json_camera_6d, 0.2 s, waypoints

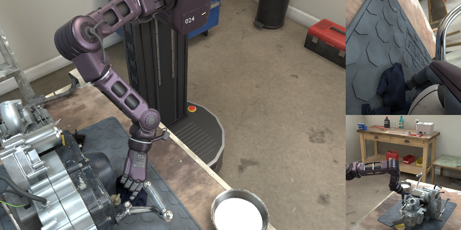R -116 199 933, -40 67 62, 16 72 -68, 44, tips 13 0 105, 13 76 107, 5 37 62, -8 34 55, -18 33 50. Camera 851, -1 -68 -74
{"arm": {"position": [-0.116, 0.199, 0.933], "rotation": [0.901, 0.171, 0.400, 0.164, 0.718, -0.676], "gripper": 0.044, "thumb": [0.013, 0.000, 0.105], "index": [0.013, 0.076, 0.107], "middle": [0.005, 0.037, 0.062], "ring": [-0.008, 0.034, 0.055], "little": [-0.018, 0.033, 0.050]}}

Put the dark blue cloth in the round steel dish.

{"arm": {"position": [-0.116, 0.199, 0.933], "rotation": [0.901, 0.170, 0.399, 0.164, 0.717, -0.677], "gripper": 0.015, "thumb": [0.014, 0.028, 0.103], "index": [0.014, 0.056, 0.107], "middle": [0.005, 0.037, 0.060], "ring": [-0.008, 0.034, 0.053], "little": [-0.017, 0.033, 0.048]}}
